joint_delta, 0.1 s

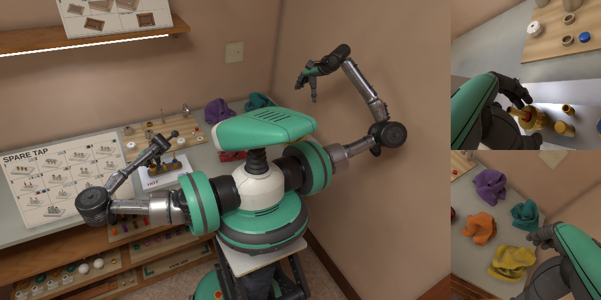R joints 52 108 11 112 113 -97 25, 332 -372 387, 0 0 -100, 100 0 0, 96, tips 15 -12 123, 21 106 124, 4 106 125, -13 107 122, -28 104 102. L joints 99 74 -88 129 54 -91 89, 476 291 79, 0 0 -100, -82 -57 0, 43, tips 15 -18 124, 24 -76 125, 6 -76 125, -10 -41 65, -22 -39 58. Torso joints 210. Base. Camera -438 319 920, 69 -29 -66, -39 -92 0

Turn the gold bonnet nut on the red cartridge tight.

Rt500500500 L500498500498501498497501t500500500i500500500m500500500r500501501l501500501 B500500500
